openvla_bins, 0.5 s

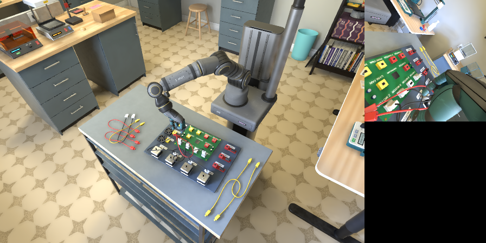R -22 37 1021, -1 76 65, 86 34 -38, 20, tips 12 17 104, 13 62 105, 6 36 62. Base. Camera 1758, -5 -68 -73

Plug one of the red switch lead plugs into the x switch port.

127 118 135 154 78 105 52 127 128 128 127 128 128 128 128 129 128 128 128
